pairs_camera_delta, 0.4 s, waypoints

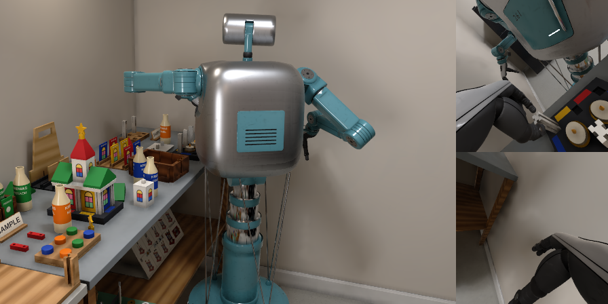R 350 15 2140, -2 97 22, -25 -22 94, 96, tips 15 -12 123, 21 106 124, 4 106 125. L -110 -121 2126, -3 95 32, -96 -11 24, 16, tips 15 -25 124, 16 -68 125, 6 -43 74. Base. Camera 664, 4 -95 -31

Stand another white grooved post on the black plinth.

R: position x=+0 y=+0 z=+0 | L: position x=-39 y=-69 z=-2 rotation rx=+1.9 ry=-10.1 rz=-3.5 grip=+1 thumb thumb_x=-1 thumb_y=-1 thumb_z=+0 index index_x=+0 index_y=+1 index_z=+0 middle middle_x=+0 middle_y=+0 middle_z=-1
